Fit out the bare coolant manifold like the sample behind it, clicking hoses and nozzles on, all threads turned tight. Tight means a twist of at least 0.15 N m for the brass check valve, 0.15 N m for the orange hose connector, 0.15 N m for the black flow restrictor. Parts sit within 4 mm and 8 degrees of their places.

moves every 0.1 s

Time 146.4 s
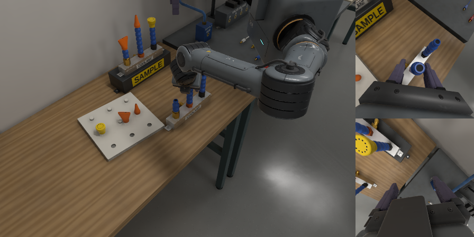C548 R497643541500600500489500599094e549557594 L511672442513581557598500478048e554594350

L500477500
L501473500
L500471500
L499471499500499500500
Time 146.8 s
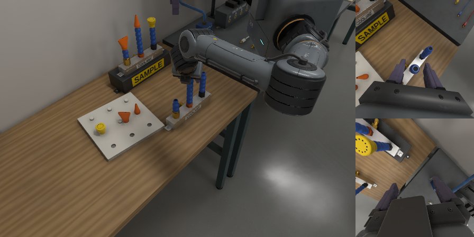C548 R497643540500600500489500599094e549557594 L511660442513581557598500478048e557591349

L492474498498494500500e507487501
L483480496496486500496
L467492493492473500500
L453504489488462499500
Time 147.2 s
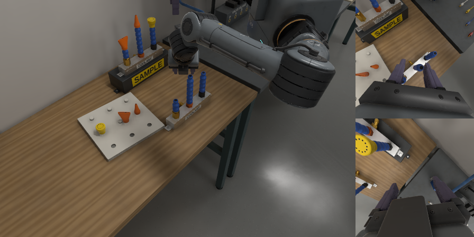C548 R497643540500600500489500599094e549557594 L503652440500585552600499502048e559586351

L448512486487457497500e476485521
L448517485487455495500e469484528
L449521484487454493500e462488535
L450524484488454491500e457493542
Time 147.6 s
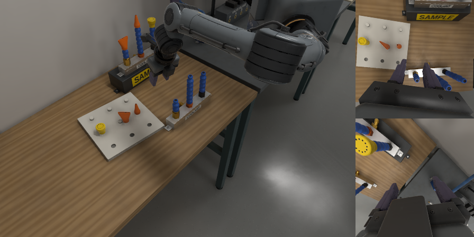C548 R497643540500600500489500599094e549557594 L480659434480594526576498565044e545580363

L452526485491455490500e456499546
L454528486493455489500
L456531487495456488500
L459533489497459488500
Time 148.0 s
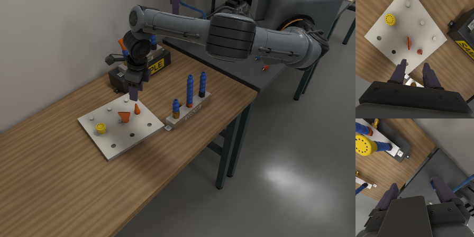C548 R497643540500600500489500599094e549557594 L459671428488599504517498598044e526584383

L467531492498467490500
L476528494499476493500
L487522496500486496500
L494514498500494498500
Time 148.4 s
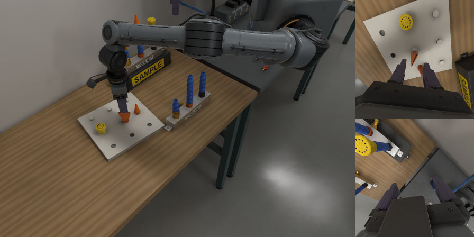C548 R497643541500600500489500599094e549557594 L448682425500600500479500598044e516595398

L497508499500497499500
L499504500
hold
hold
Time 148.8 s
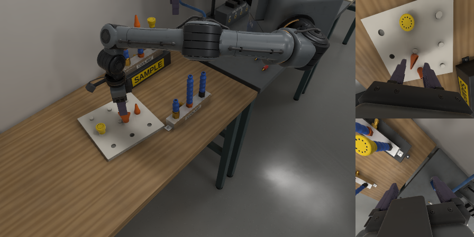C548 R497643540500600500489500599094e549557594 L448684425501600500476500597044e515597400

L500507499
L500514499
L501519500
L500520500
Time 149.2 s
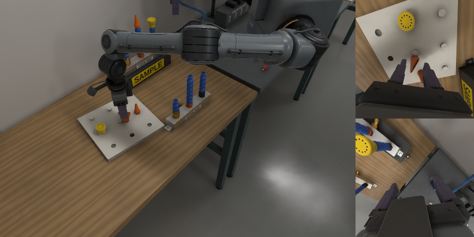C548 R497643540500600500489500599094e549557594 L448690425501600500477500597044e514600399

L500521500500500501500
L500521500
L500517499
L500511500
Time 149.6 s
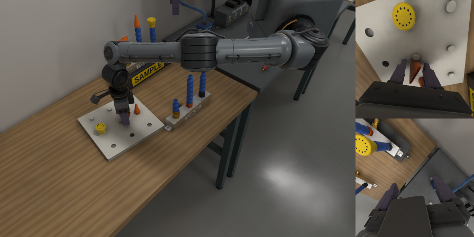C548 R497643540500600500489500599094e549557594 L448698425500600500477500597044e514605399

L500505500
hold
hold
L500500500500500500470
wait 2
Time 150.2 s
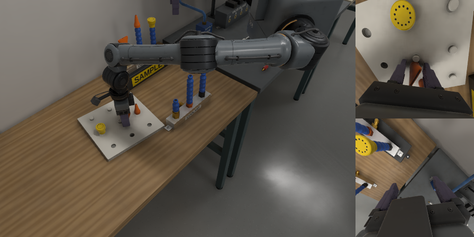C548 R497643540500600500489500599094e549557594 L448700425500600500477500597044e514605399

hold
hold
hold
hold
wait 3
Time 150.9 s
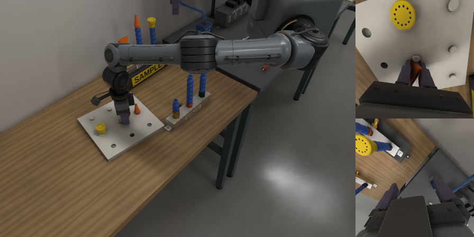C548 R497643540500600500489500599094e549557594 L448700425500600500477500597024e514605399

L500493500
L501484500500501500500
L504475500500506500500
L510469500500514500500
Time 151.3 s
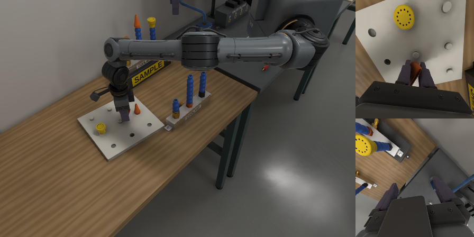C548 R497643541500600500489500599094e549557594 L449693425499600500481500598024e515601397

L521466500500527499500e514466485
L530466500500539499500
L534470501500544500500
L535476501500546500500
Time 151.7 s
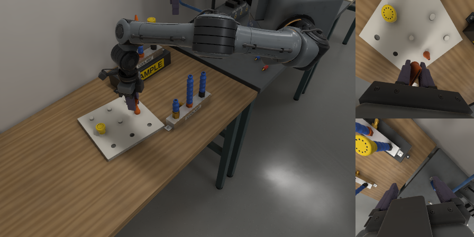C548 R497643540500600500489500599094e549557594 L460679425499600500534500594024e522586389

L535480501500546499500
L535483501500547499500
L535486501500547499500
L535488500500546499500e520487483
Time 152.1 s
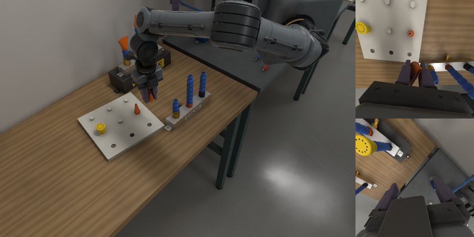C548 R497643540500600500489500599094e549557594 L476671425500600500588500548024e532576381

L535489500500546500500e519491483
L534491501500545500500
L532494501500542499500
L528498500500538499500
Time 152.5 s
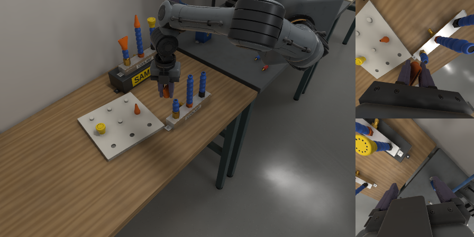C548 R497643540500600500489500599094e549557594 L491667425500600500598500481024e540572374

L519501500500526499500
L511504500500515499500
L505503501500508500500
L502502501
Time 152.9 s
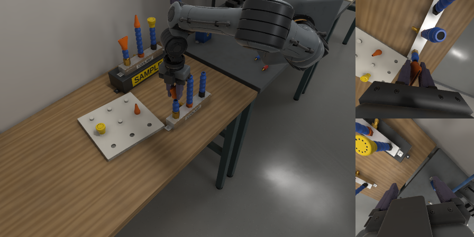C548 R497643541500600500489500599094e549557594 L497668425500600500589500454024e543571372

hold
L500500500500500500500
hold
hold
L500506500
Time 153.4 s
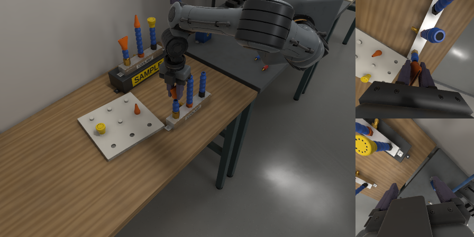C548 R497643540500600500489500599094e549557594 L497668425500600500589500454024e543571372

L501512501
L501513501
L500510500
L500507500e495508498
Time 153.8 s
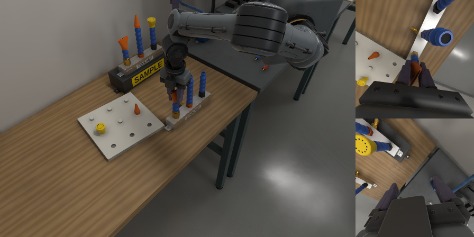C548 R497643540500600500489500599094e549557594 L498673426500600500589500454024e541573372

L500506500e495510497
L500506500e497507498
L500507500e497505500
L500509500e496506500
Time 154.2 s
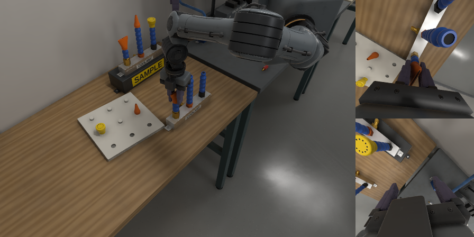C548 R497643540500600500489500599094e549557594 L498675426500600500589500454024e539576371

L500510500
hold
hold
L500502500
L500499500
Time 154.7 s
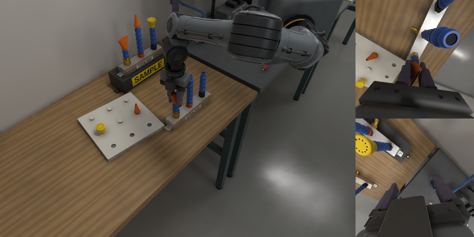C548 R497643540500600500489500599094e549557594 L498676426500600500589500454024e539577371

hold
L500498500
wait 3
L500499500
L500500500499500500520
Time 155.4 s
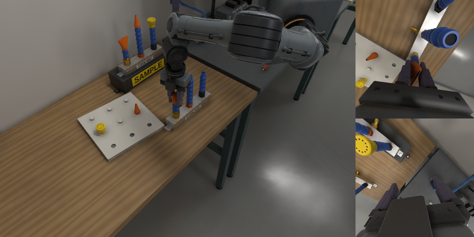C548 R497643540500600500489500599094e549557594 L498675426500600500589500454024e539577371

hold
hold
hold
hold
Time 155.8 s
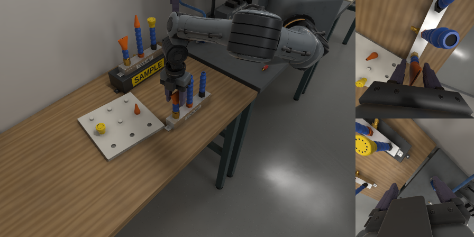C548 R497643540500600500489500599094e549557594 L498675426500600499589499454044e539576372

hold
L500499500
L500492500
L500483499
L500476499
